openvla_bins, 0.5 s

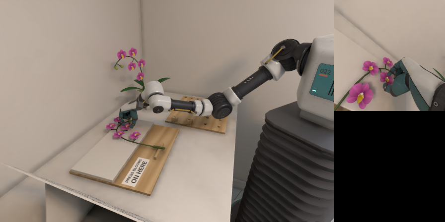R -185 64 885, -15 86 49, -95 -27 18, 13, tips 15 27 124, 16 67 126, 7 43 71, -10 40 63, -22 40 56. Base. Camera 1333, 2 -89 -46

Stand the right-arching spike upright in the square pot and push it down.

130 114 121 128 128 128 36 128 128 128 128 128 128 128 128 129 128 128 129 129 128 129 128 128 128
